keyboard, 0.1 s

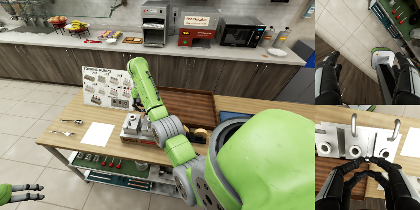R -84 563 541, 1 100 -1, -100 1 1, 11, tips 19 -14 146, 18 13 147, -18 6 144, -18 -6 144. L -510 611 93, 0 100 0, 82 0 57, 126, tips 18 74 147, 18 -74 147, -18 -74 147, -18 74 147. Base. Head -35 45. Camera 801, 0 71 71, 100 0 0

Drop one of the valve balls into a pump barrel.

R> a19 f4 w3 q2 x11
